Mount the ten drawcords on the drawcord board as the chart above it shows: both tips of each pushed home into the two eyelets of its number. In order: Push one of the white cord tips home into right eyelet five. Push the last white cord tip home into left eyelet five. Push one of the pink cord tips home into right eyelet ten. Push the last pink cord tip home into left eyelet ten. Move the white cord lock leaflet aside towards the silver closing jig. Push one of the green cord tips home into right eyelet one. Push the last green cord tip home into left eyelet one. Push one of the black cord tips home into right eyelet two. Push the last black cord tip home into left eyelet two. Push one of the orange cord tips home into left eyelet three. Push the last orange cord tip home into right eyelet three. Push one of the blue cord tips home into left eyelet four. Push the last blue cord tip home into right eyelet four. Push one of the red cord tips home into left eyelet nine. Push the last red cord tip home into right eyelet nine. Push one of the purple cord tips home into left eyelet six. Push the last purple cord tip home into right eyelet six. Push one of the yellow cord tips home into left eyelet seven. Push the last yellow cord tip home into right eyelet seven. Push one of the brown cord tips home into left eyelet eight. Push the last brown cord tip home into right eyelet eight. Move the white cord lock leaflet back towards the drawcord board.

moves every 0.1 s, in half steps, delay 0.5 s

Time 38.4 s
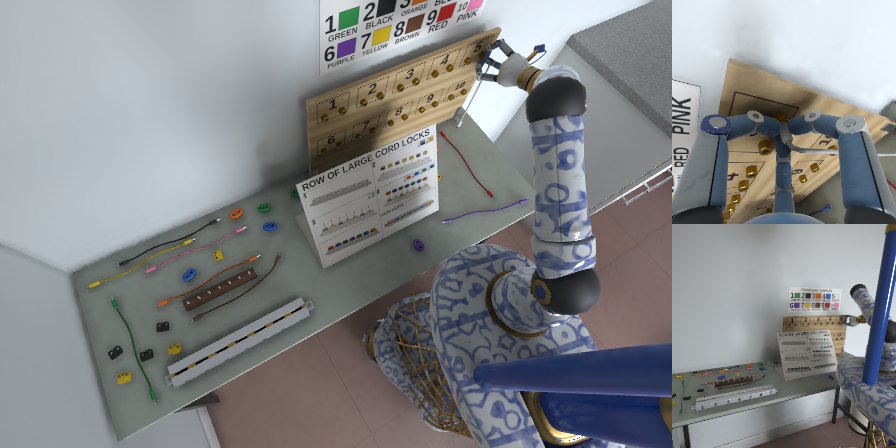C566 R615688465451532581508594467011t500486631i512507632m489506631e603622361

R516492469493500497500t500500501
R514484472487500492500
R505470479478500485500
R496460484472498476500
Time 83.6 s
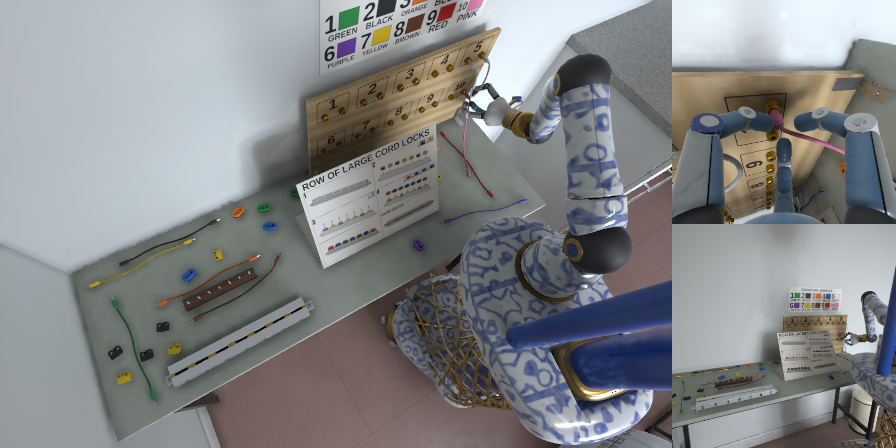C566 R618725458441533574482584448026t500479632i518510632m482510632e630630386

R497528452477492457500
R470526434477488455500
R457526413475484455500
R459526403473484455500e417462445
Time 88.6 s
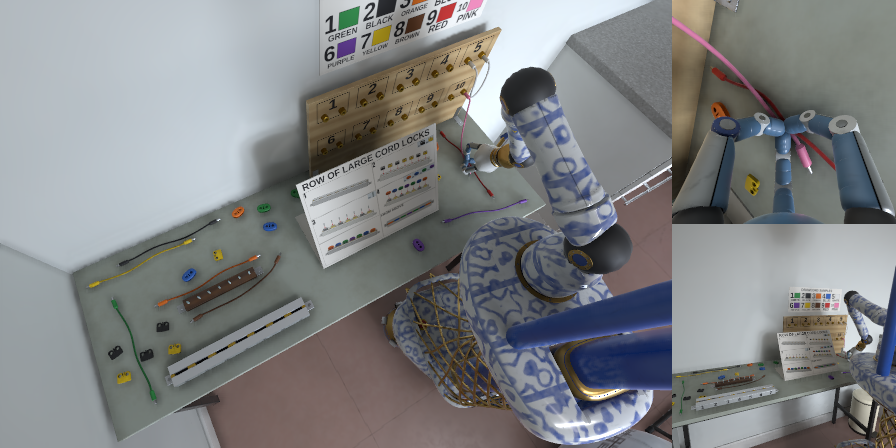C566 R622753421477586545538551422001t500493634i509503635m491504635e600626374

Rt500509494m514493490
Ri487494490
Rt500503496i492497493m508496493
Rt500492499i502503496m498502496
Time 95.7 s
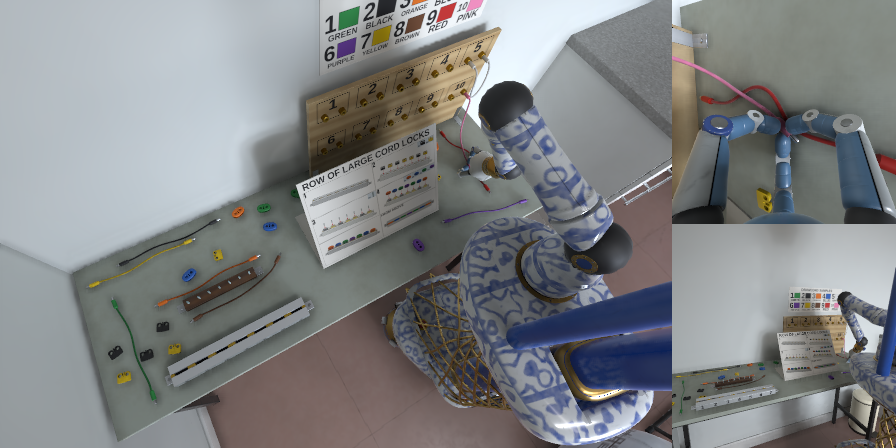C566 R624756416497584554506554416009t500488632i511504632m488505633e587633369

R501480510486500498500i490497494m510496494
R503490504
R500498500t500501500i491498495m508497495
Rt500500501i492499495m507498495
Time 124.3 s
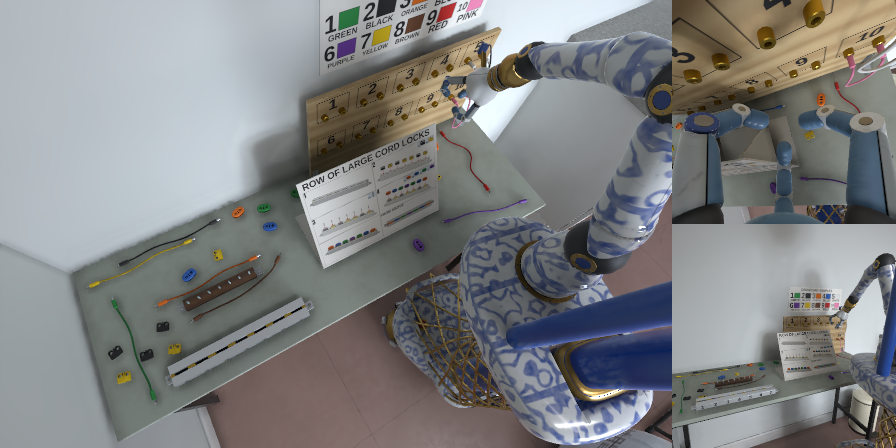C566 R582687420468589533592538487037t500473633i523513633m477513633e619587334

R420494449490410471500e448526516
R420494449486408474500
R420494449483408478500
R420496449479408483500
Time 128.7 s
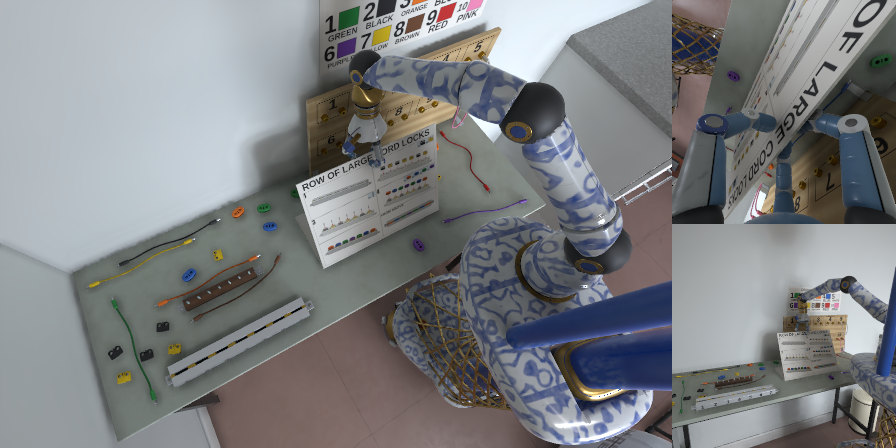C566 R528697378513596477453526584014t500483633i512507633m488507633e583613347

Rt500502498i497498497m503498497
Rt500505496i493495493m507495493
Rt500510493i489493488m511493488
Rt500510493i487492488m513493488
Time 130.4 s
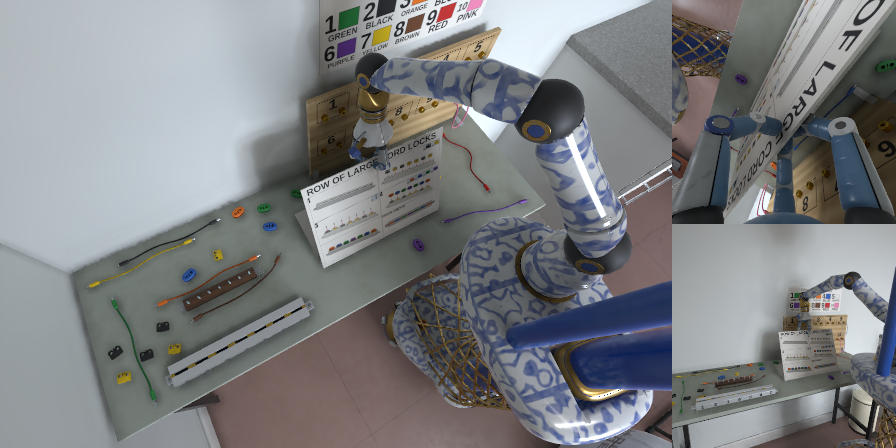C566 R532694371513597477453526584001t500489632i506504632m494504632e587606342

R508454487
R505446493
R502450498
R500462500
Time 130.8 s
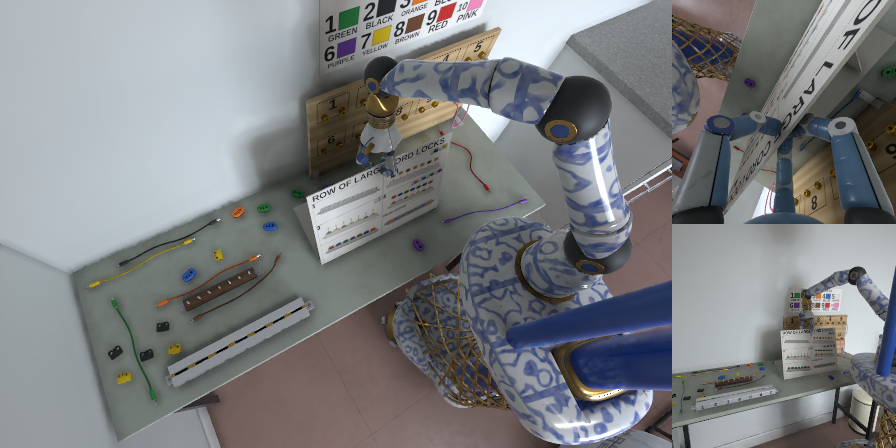C566 R535689365513597478452526584000t500489632i506504632m494504632e592600337

R500478500
hold
hold
hold
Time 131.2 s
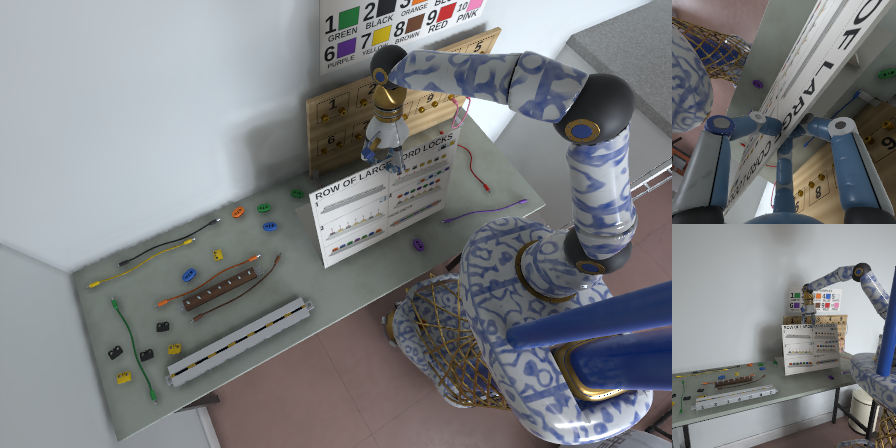C566 R536679363513597478452526584000t500489632i506504632m494504632e595597335

R499498496500502500500
R496498488500504500500
R491498477500506500500
R485498468500510500500
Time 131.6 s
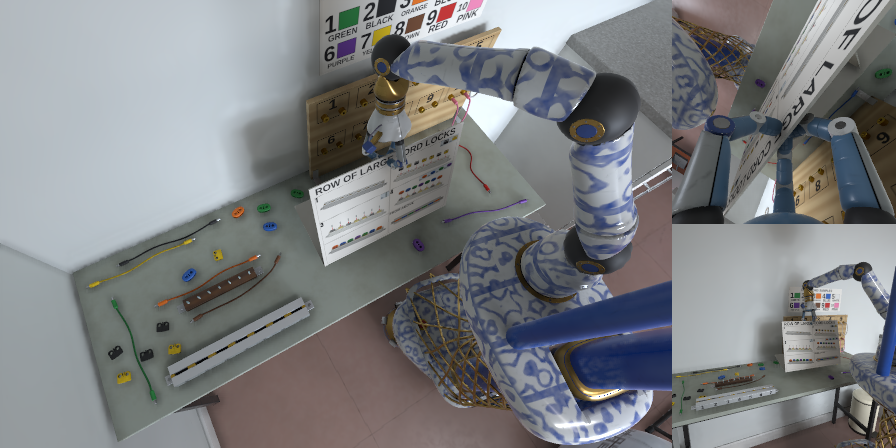C566 R536677363513597478452526584000t500489632i506504632m494504632e596597335

R479498457500516500500
R476498445500520502500
R474498435500522502500
R474496431498524500500
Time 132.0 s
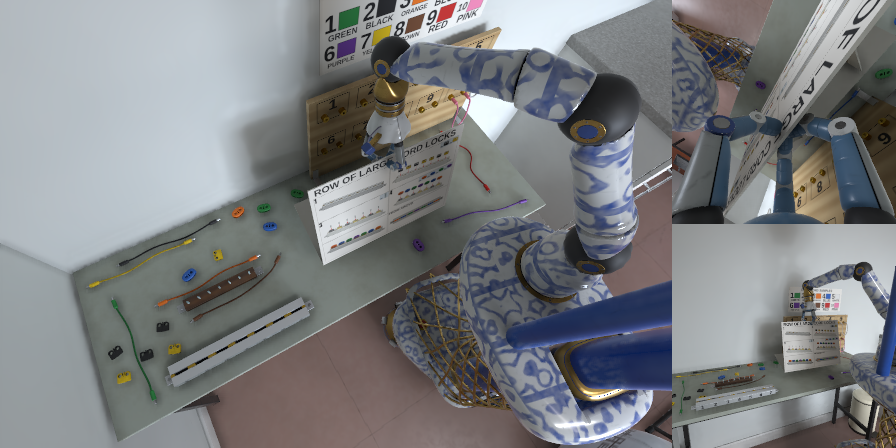C566 R535677361512597477455526585000t500489632i505504632m494504632e596597334

R474498431498524500500
R476498431500524500500
R481498428500526500500
R487498425498528500500
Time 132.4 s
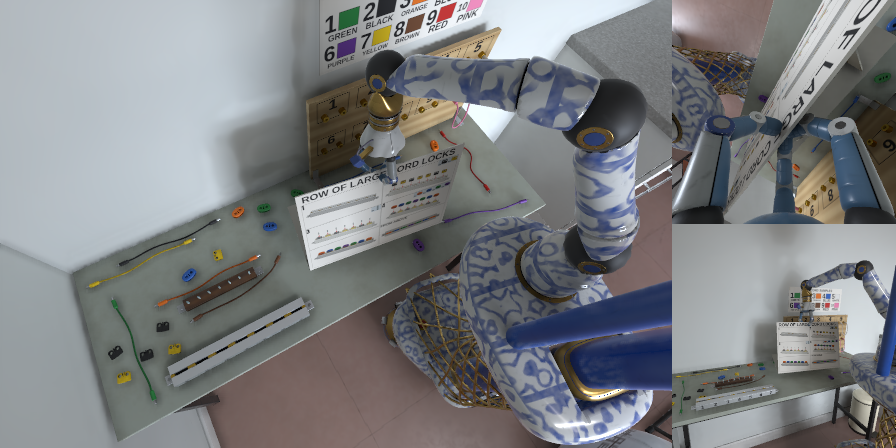C566 R530677350509597477466525591000t500489632i506504632m494504632e596595329

R493498428498532502500
R498498434500536502500
R502506443500538500500
R503514453498536500500
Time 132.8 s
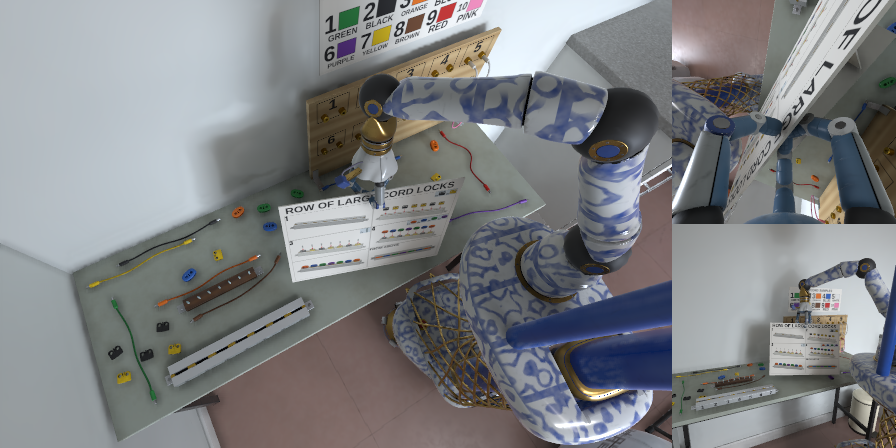C566 R525677334505597475484525595000t500489632i506504632m494504632e596593324

R505522467498532500500
R505528479498526500500
R503534490498516502500
R502536500500508502500
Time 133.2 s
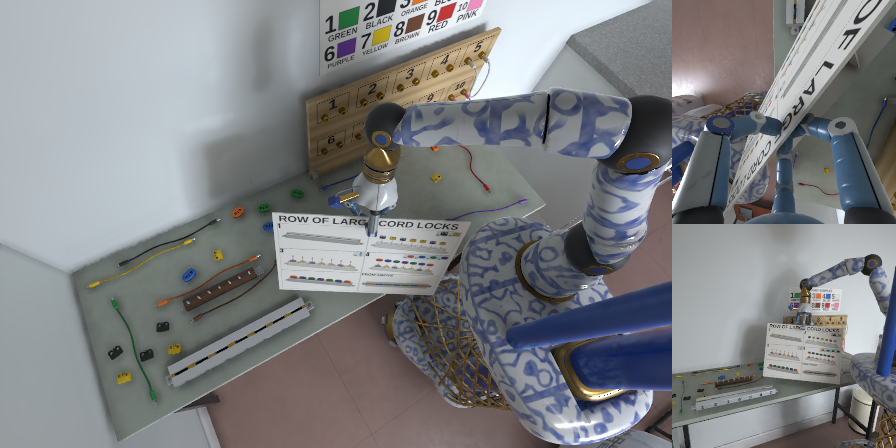C566 R524678320498597475509525596000t500489632i505504632m494504632e601590318

R505532507500502500500e489504496
R506526515
R507522519
R508518525
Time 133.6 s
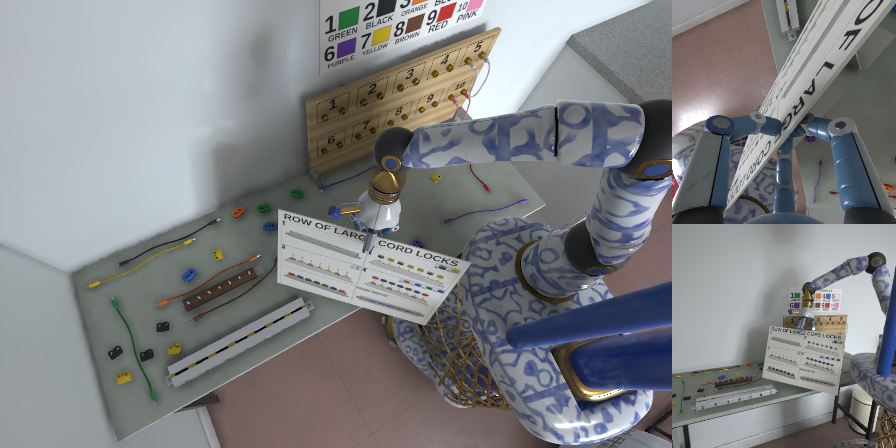C566 R525684315493597475527526593000t500489632i505504632m494504632e602589316

R508514529
R511514531
R511516531
R510516529
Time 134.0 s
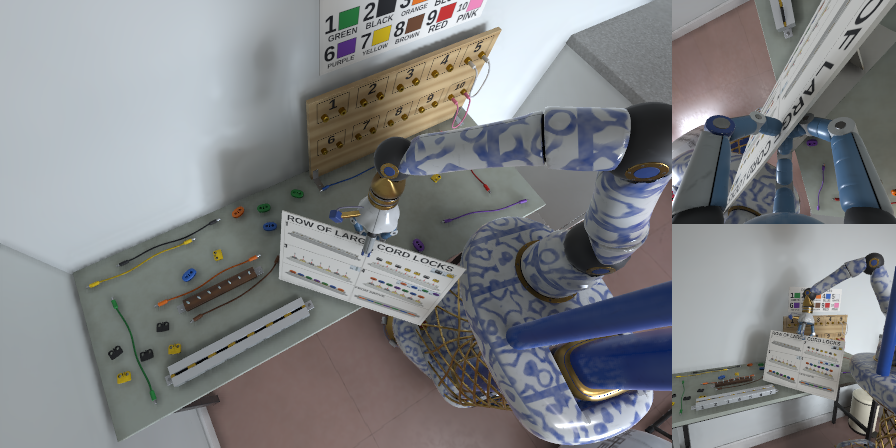C566 R526691318493597475528526593000t500489632i505504632m494504632e600590316

R508514525
R507514521
R507512517
R506510513
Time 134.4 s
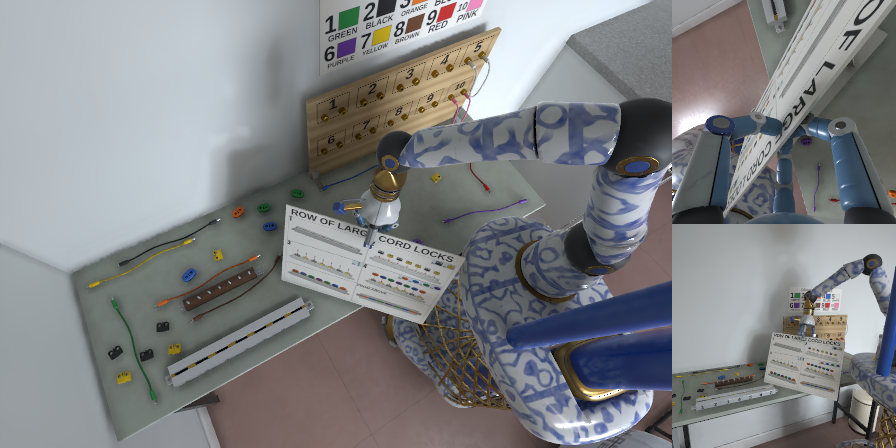C566 R528694324493596475527526593000t500489632i505504632m494504632e599591319

R503506508t500509494
R501504504
hold
hold
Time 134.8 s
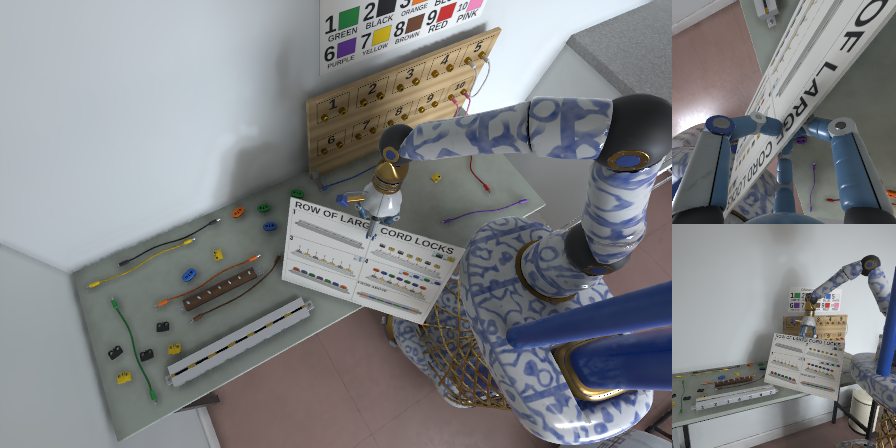C566 R529696329493596474527527592001t500489632i505505632m494505632e598592321

R502502498
hold
R500498500500500500500
hold
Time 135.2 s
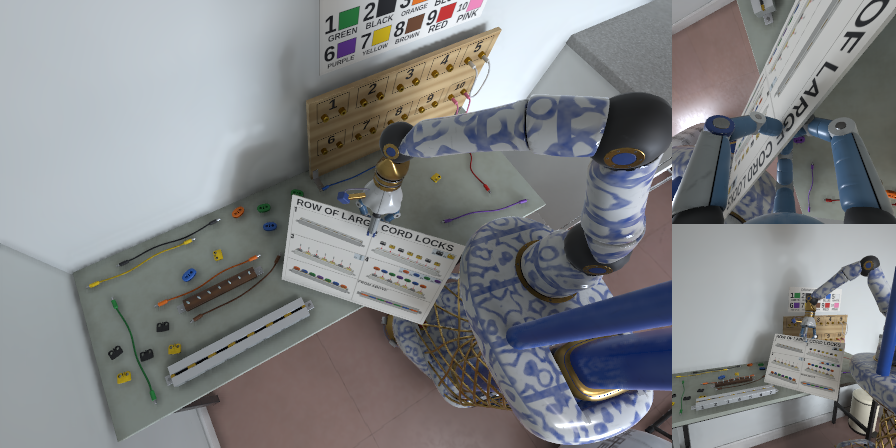C566 R529697331493596474528527592001t500489632i505505632m494505632e598592321

hold
hold
R500498500500500500500
hold
hold
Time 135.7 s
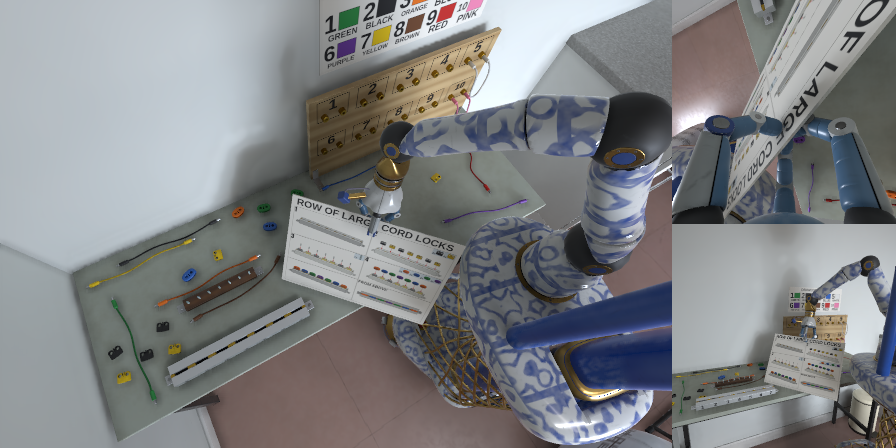C566 R529697331493596474528527592001t500489632i505505632m494505632e598592322

Ri489492489m511492489
Rm510492490
R502502500502500500500t500507495i493494491m507494492
R502502500504500499500t500497498i504500497m496500497
Rt500487500i516507500m484507500
R500502498t500485502i520508502m480508502
Rt500486502i519509502m481509503
Rt500494501i513507501m487507502
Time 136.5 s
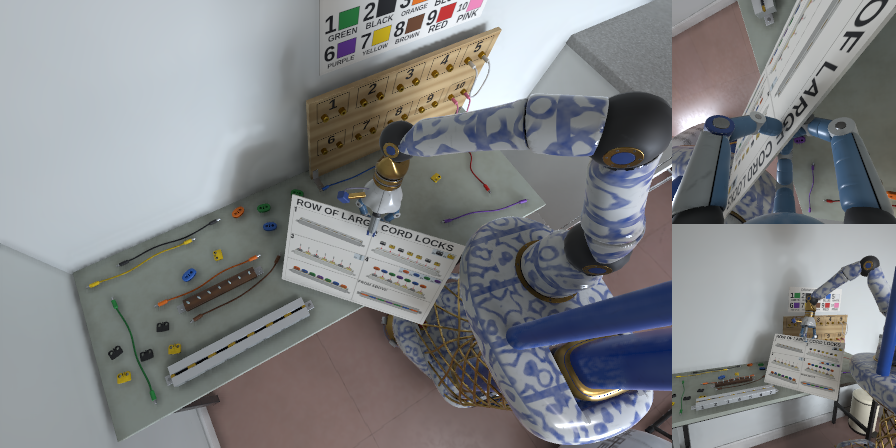C566 R530697331493596474528527592001t500489632i506505632m494505632e598592322

R500498500i508504500m496503500
Ri504502500m501500500
Ri498499500m504498500
Ri495498500
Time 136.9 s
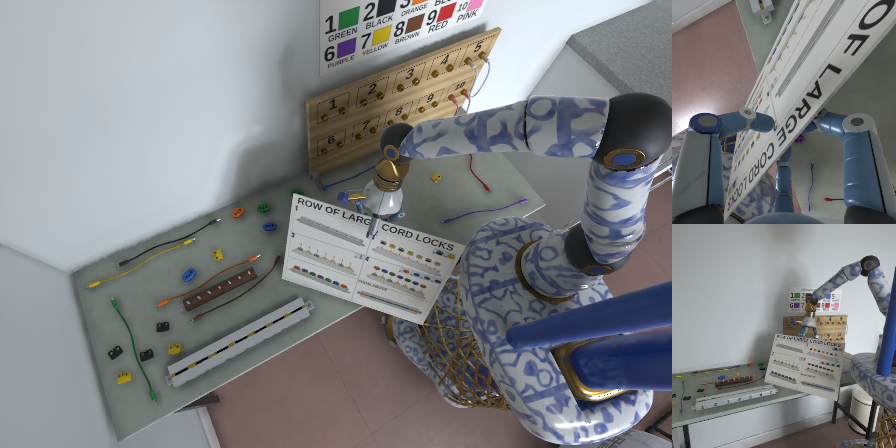C566 R530697331493597475528526592035t500475632i522512632m478512632e598592321

Ri494498500
R500498500m503499499
Ri497499500
R500496500m503499499
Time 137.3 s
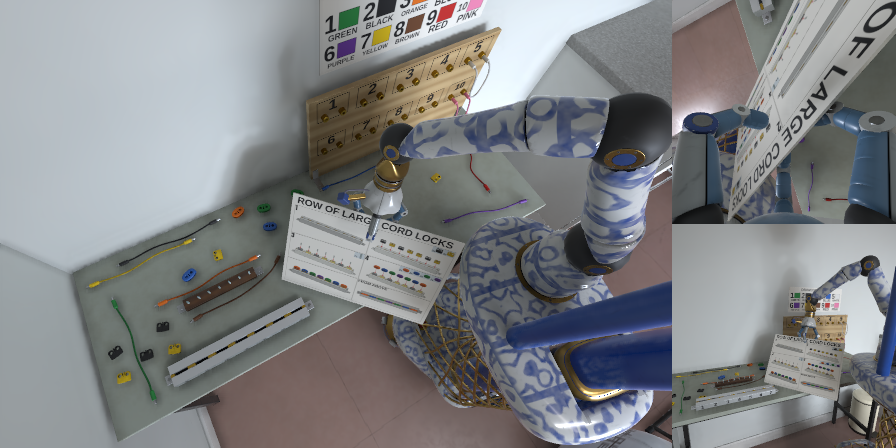C566 R530697331493597475528526593044t500473633i529516633m474515633e598592321

R502490502i499499500
R503478506
R504460512
R506444513m500499500
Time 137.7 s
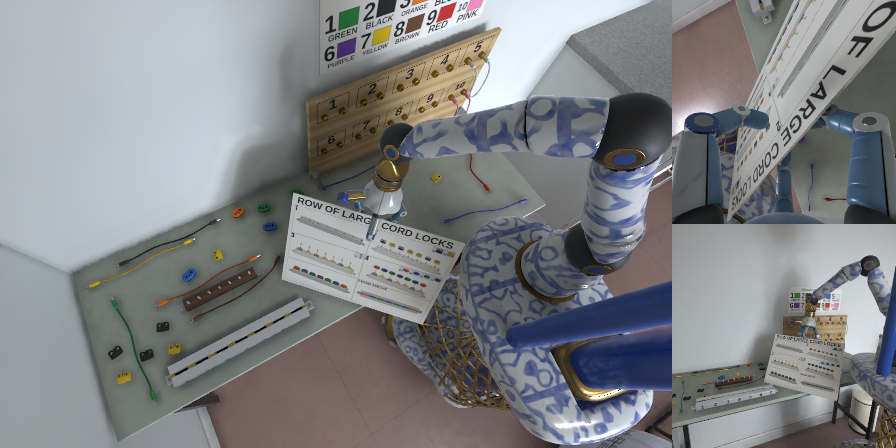C566 R530697331493597475528526592039t500473633i524514633m477514633e598592321

R506444513
R504456512m499500500
R501474508
hold
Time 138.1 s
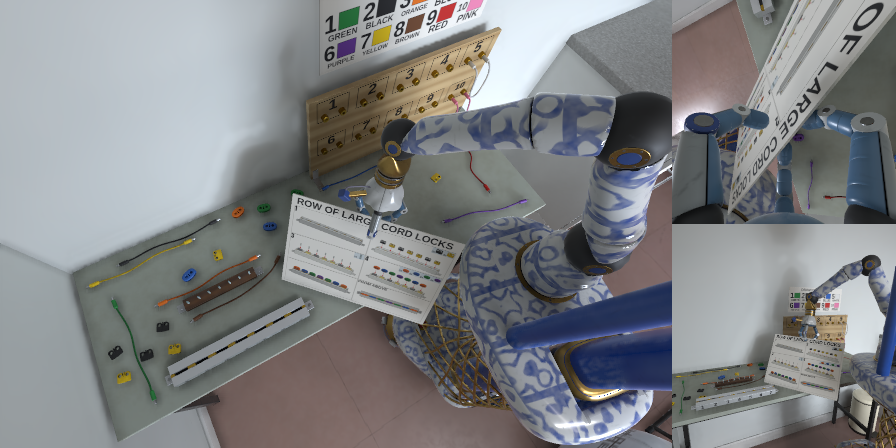C566 R530692332493597475528526592037t500473633i523514633m478513632e600591321

hold
hold
hold
hold
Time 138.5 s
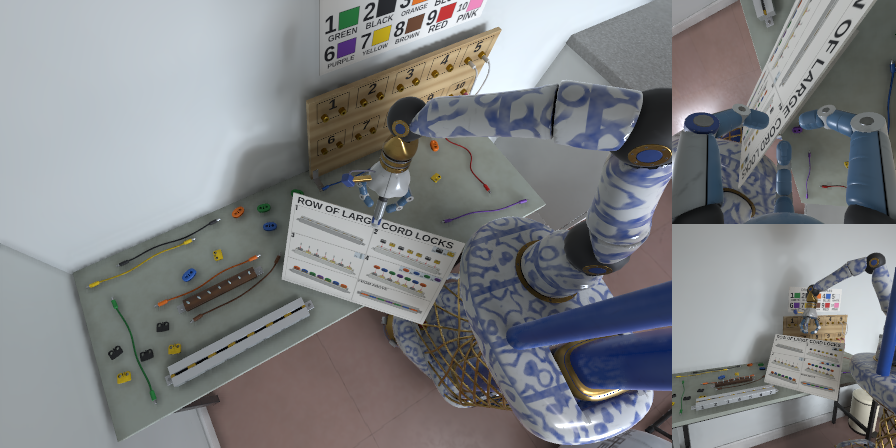C566 R531683334492597475528526593037t500473633i523513633m478513632e604589321

B499502500
B498504500
B498506500
B497507500
B497508500
B497508500
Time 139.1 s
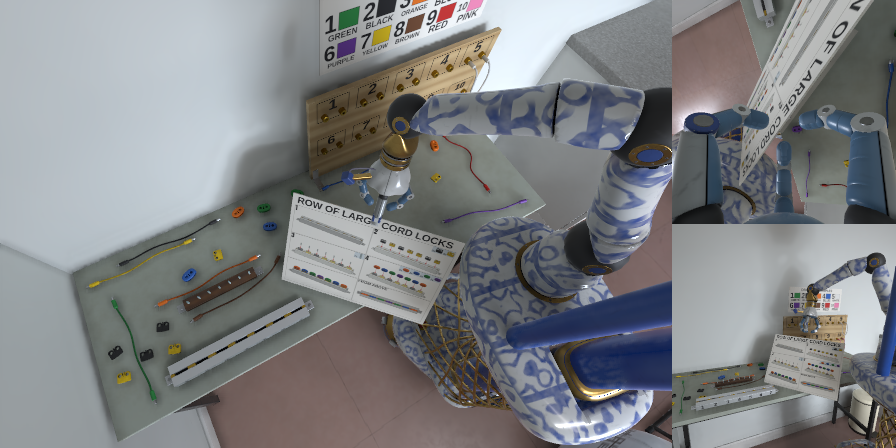C566 R531683334493597475528526592037t500473633i523513633m478513632e604589320

R500498500 B497507500
B498505500
hold
hold
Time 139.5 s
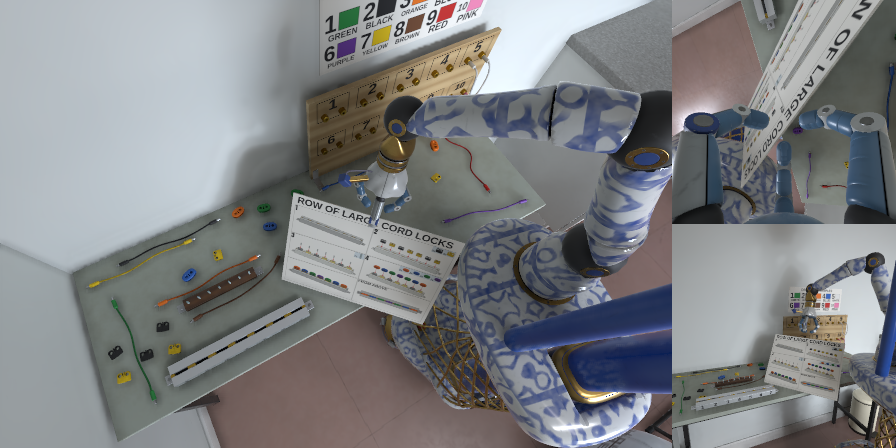C566 R528683333493597475528526592037t500473633i523513633m478513632e601589318

B499501500
hold
hold
B500501500
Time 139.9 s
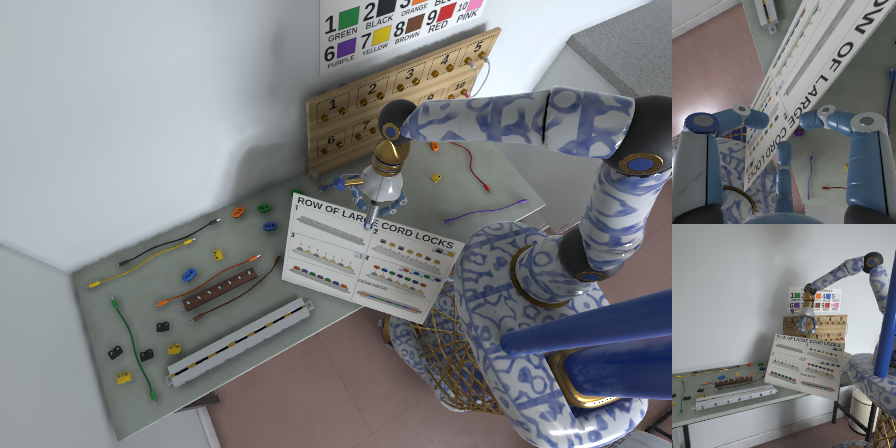C566 R526683331493597475528526593037t500473633i523513633m478513632e600589317

B500502500
B499503500
B499503500
B499503500
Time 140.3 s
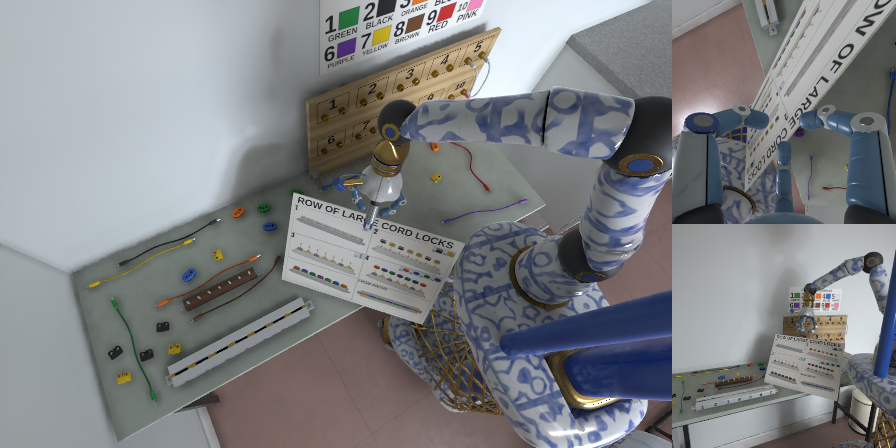C566 R526683330493597475528526593037t500473633i523513633m478513632e599589317

B499503500
B498503500
B498503500
B498504500
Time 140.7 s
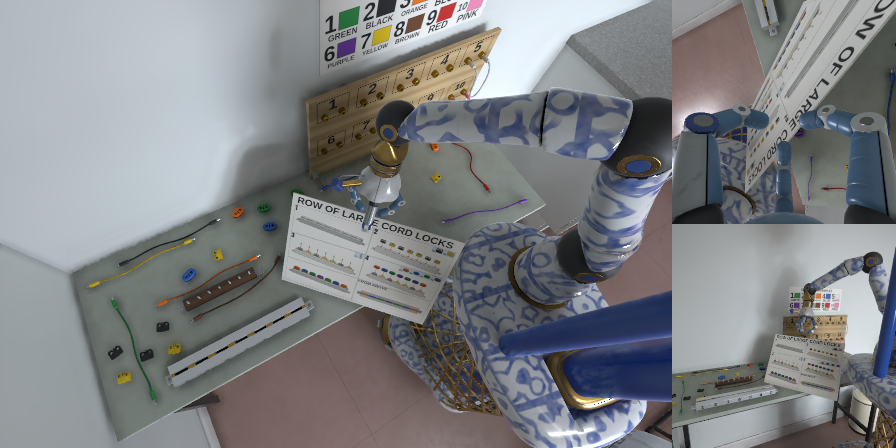C566 R525683330493597475528526592037t500473633i523513633m478513632e598589316

B499504500
B499504500
B498505500
B498505500
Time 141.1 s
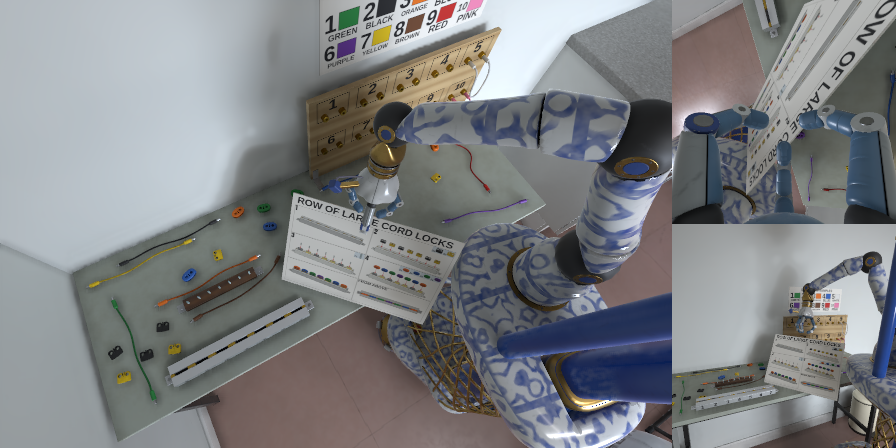C566 R524683329493597475528526593037t500473633i523513633m478513632e597589315

B498505500
B498505500
B500499500
hold
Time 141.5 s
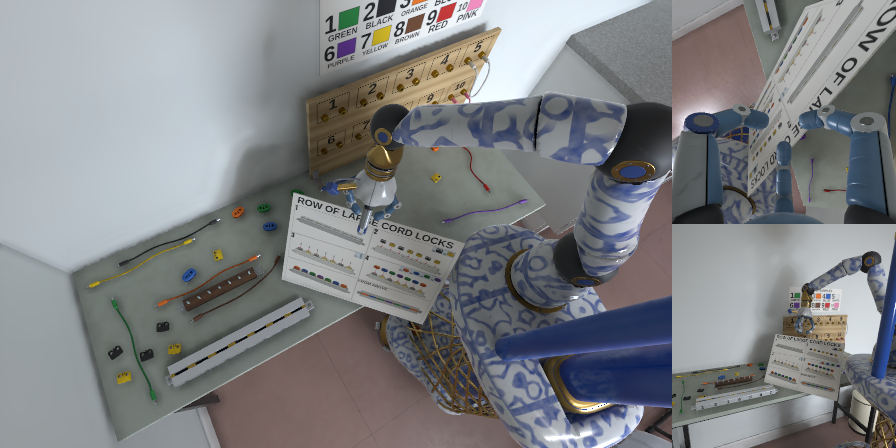C566 R523683328493597475528526592037t500473633i523513633m478513632e596589314

hold
hold
hold
hold
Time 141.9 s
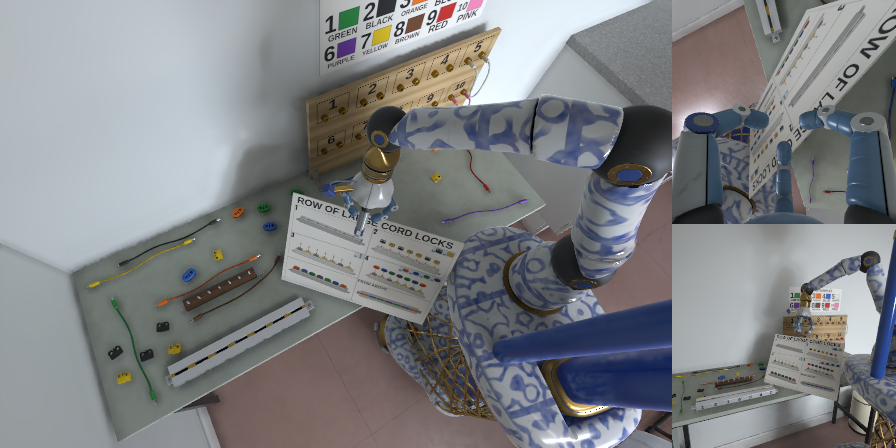C566 R521683326493597475528526592037t500473633i523513633m478513632e595589313

hold
hold
hold
hold
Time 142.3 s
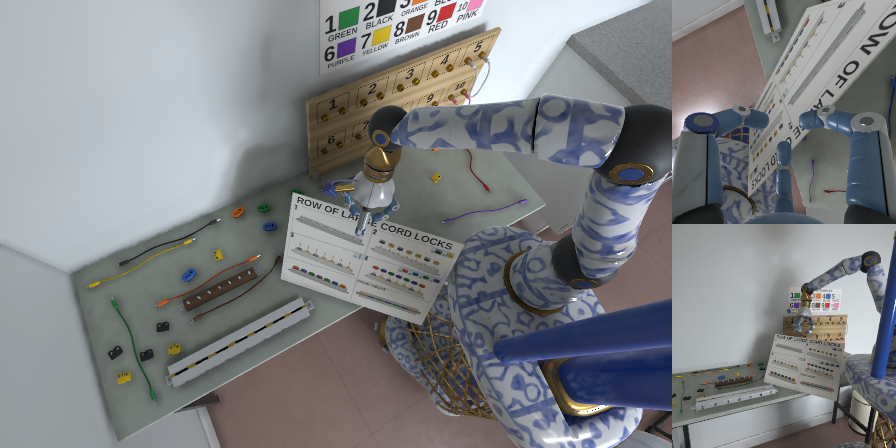C566 R522683327493597475528526593037t500473633i523513633m478513632e595589313

hold
hold
hold
hold
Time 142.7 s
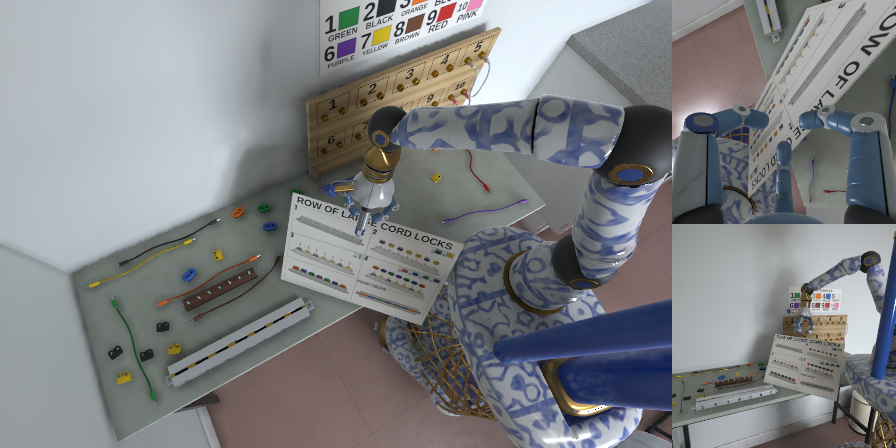C566 R522683327493597475528526593037t500473633i523513633m478513632e595589313

hold
hold
B501499500
B501497500
B502495500
B502495500
B499501500
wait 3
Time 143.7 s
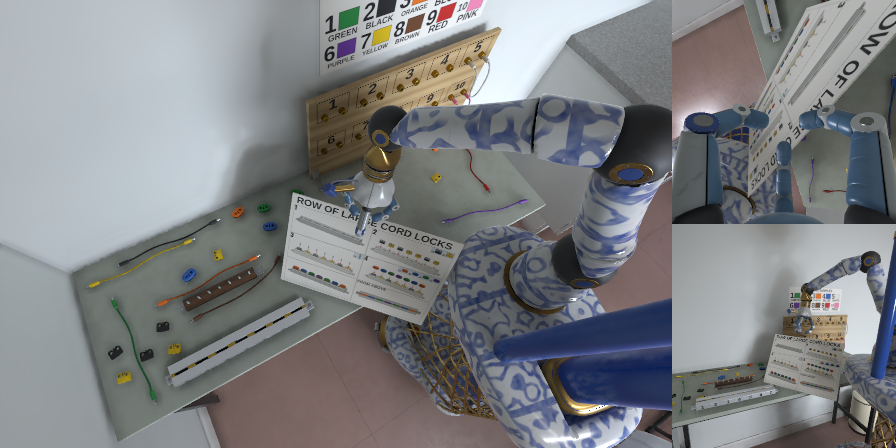C566 R523683328493597475528526593037t500473633i523513633m478513632e596589314

B499500500
B498500500
B498501500
B498501500
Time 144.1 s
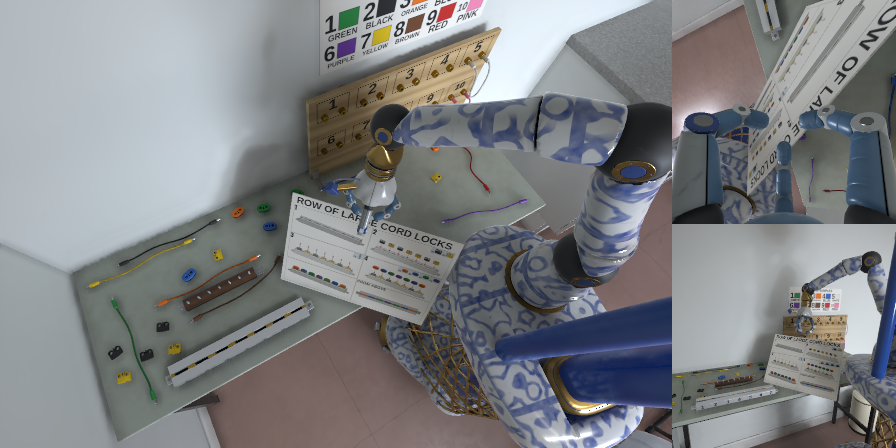C566 R522683327493597475528526593037t500473633i523513633m478513632e596589314

B497501500
B496501500
B496501500
B497501500
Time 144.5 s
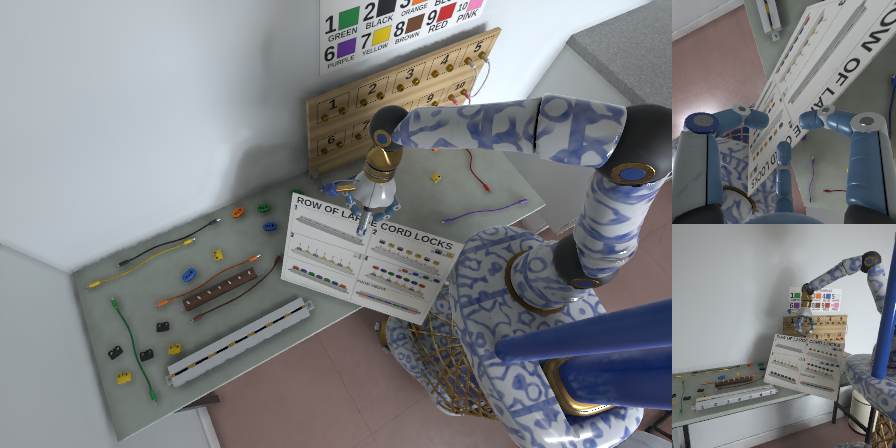C566 R523683327493597475528526593037t500473633i523513633m478513632e596589313

B497501500
B496501500
B495501500
B495501500
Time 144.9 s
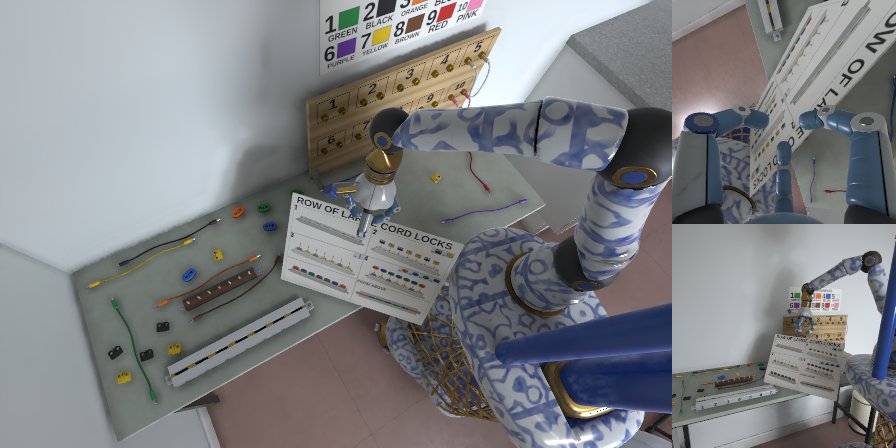C566 R523683326493597475528526593037t500473633i523513633m478513632e596589312

B495502500
B495502500
B495501500
B495501500
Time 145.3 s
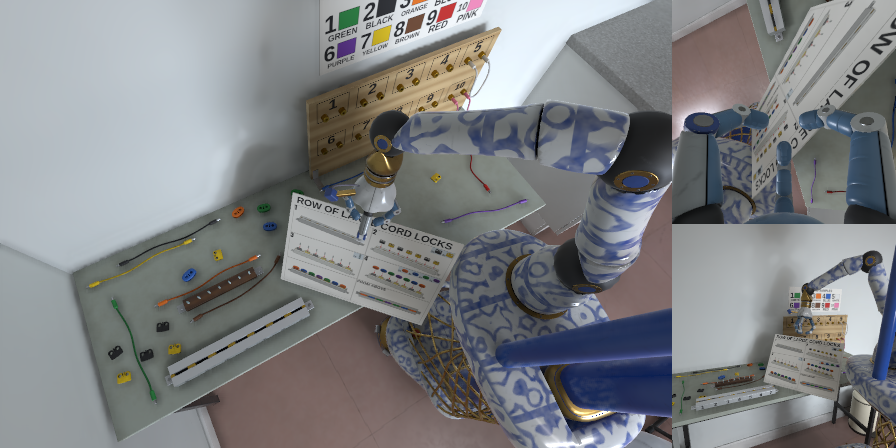C566 R523683324493597475528526593037t500473633i523513633m478513632e596589310

B495502500
B494502500
B494501500
B495501500
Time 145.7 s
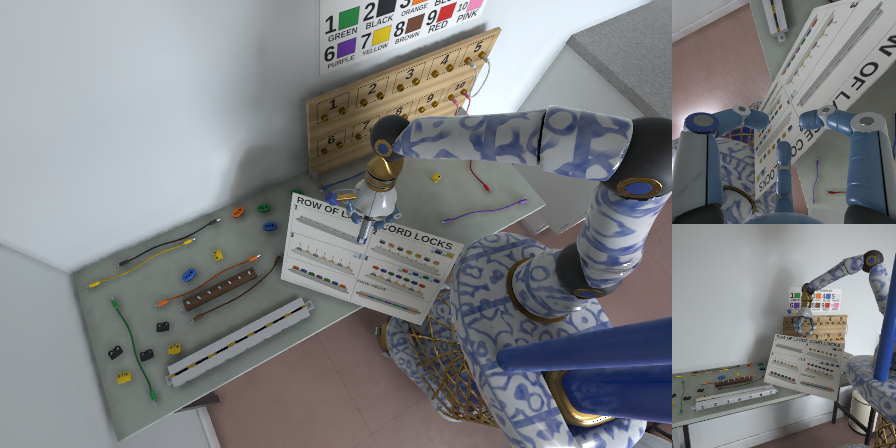C566 R523683322493597475528526593037t500473633i523513633m478513632e596589308

B495502500
B495502500
B495501500
B495501500
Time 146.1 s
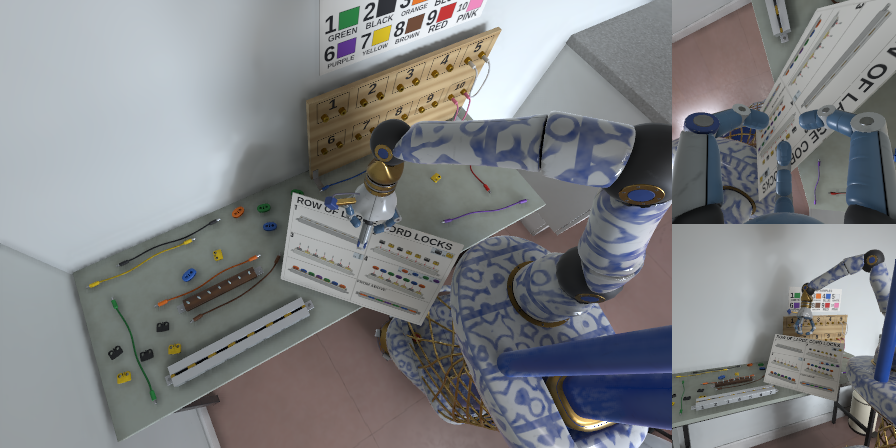C566 R523683319493597475528526593037t500473633i523513633m478513632e596589305

B495501500
B495502500
B495502500
B495501499
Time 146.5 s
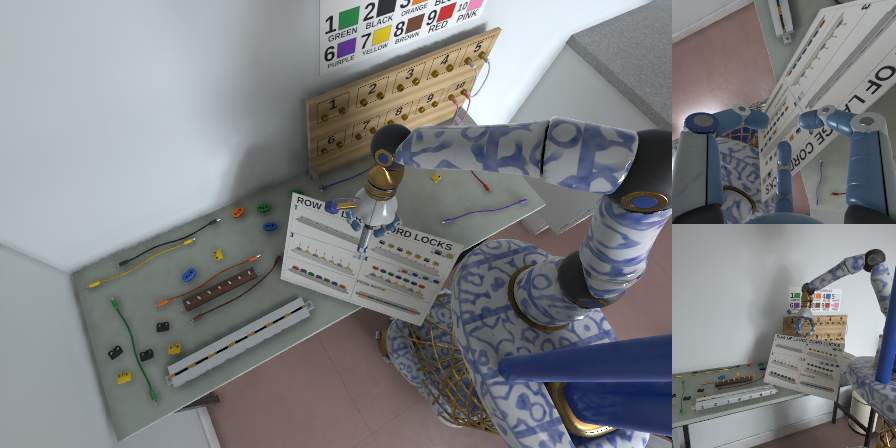C566 R523683317493597475528526593037t500473633i523513633m478513632e596589303

B496501500
B496501500
B497501500
B497501500
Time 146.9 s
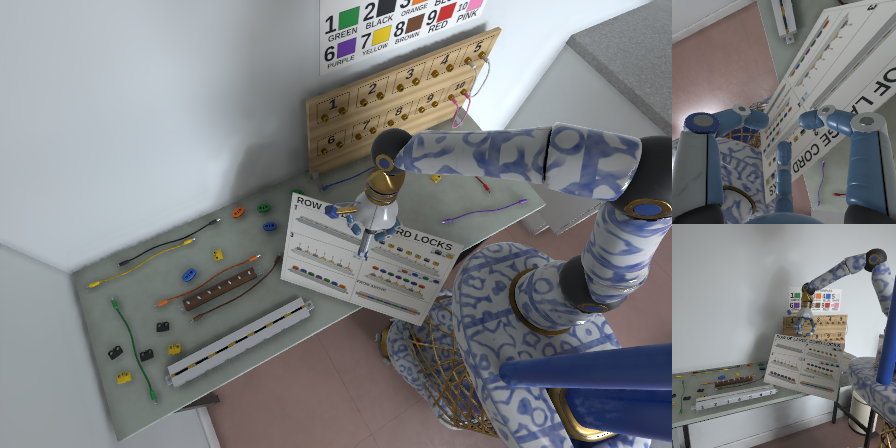C566 R523683315493597475528526593037t500473633i523513633m478513632e596589301

B497501500
B497500500
B498500500
B498501500
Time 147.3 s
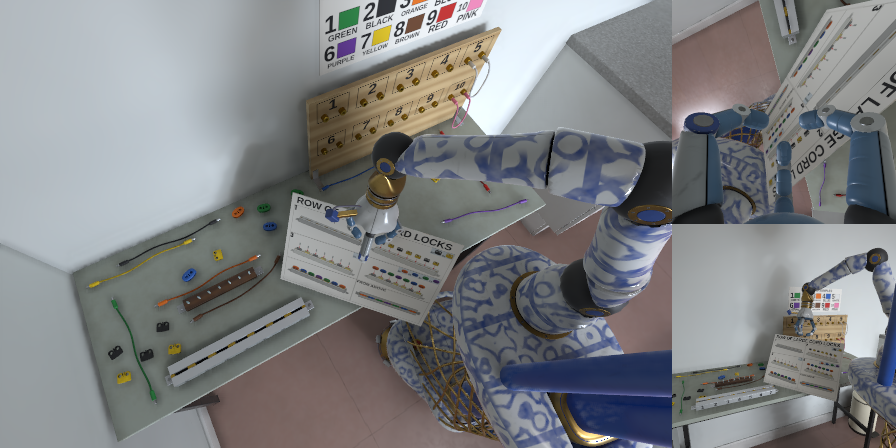C566 R523683313493597475528526592037t500473633i523513633m478513632e597589299

hold
hold
B499500500
hold
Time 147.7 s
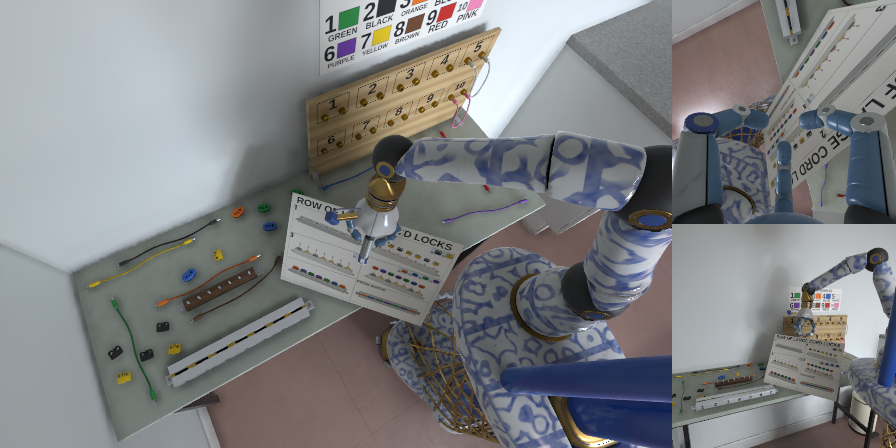C566 R523683312493597475528526593037t500473633i523513633m478513632e597589298

B494501500
B484504500
B472508500
B463511500
